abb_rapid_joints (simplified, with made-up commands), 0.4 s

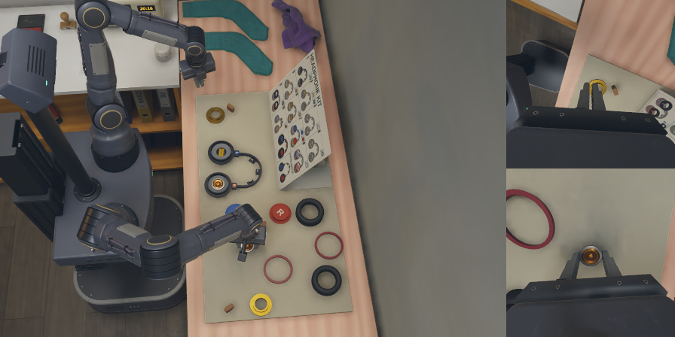R joints 24 41 32 99 -50 57 -47, 484 -226 30, 1 0 -100, -99 16 -1, 43. L joints 22 5 10 113 -24 60 -73, 361 329 143, 0 0 -100, 96 29 0, 4. Torso joints 459. Base. Camera 441 -787 1706, 4 44 -90, 100 -8 1
T_ROB_R: MoveAbsJ [23.7,40.6,31.6,98.7,-49.9,57.4,-47.1], v10, fine, tool0;
T_ROB_R: g_MoveTo 42.6;
T_ROB_L: MoveAbsJ [22.2,5.4,10.3,112.5,-23.7,60.2,-73.3], v10, fine, tool0;
T_ROB_L: g_MoveTo 4.1;
Set_torso [459.4];
Set_base [0.0,0.0,0.0];

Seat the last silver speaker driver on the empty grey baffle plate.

T_ROB_R: MoveAbsJ [23.6,39.2,33.1,98.4,-48.8,59.4,-47.3], v40, fine, tool0;
T_ROB_R: g_MoveTo 37.7;
T_ROB_L: g_MoveTo 7.1;
Set_base [0.1,0.0,0.0];
